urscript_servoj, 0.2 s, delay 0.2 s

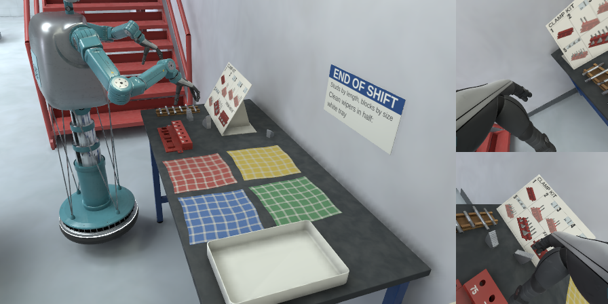R joints 9 59 -9 116 44 -68 29, 448 -379 165, 0 0 -100, 100 0 0, 96, tips 15 -11 123, 21 105 124, 4 106 125. L joints 70 31 -69 118 38 -97 73, 473 98 249, 0 0 -100, -100 0 0, 96, tips 15 12 123, 21 -106 124, 4 -106 125. Torso joints 395. Base. Camera -324 -1927 834, 49 72 -49, 84 -55 2
servoj([0.1601, 1.0357, -0.1512, 2.0262, 0.7689, -1.1875, 0.5033]) # right
rq_move(0) # right
set_thumb([0.015, -0.011, 0.123]) # right
set_index([0.021, 0.105, 0.124]) # right
set_middle([0.004, 0.106, 0.125]) # right
servoj([1.2183, 0.5464, -1.2008, 2.0520, 0.6700, -1.6971, 1.2677]) # left
rq_move(0) # left
set_thumb([0.015, 0.012, 0.123]) # left
set_index([0.021, -0.106, 0.124]) # left
set_middle([0.004, -0.106, 0.125]) # left
set_torso([0.395])
set_base([0.000, 0.000, 0.0000])

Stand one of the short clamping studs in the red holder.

servoj([0.2128, 0.9591, -0.2339, 2.0973, 0.6350, -1.2953, 0.6051]) # right
rq_move(29) # right
set_thumb([0.015, -0.002, 0.124]) # right
set_index([0.021, 0.099, 0.125]) # right
set_middle([0.004, 0.099, 0.125]) # right
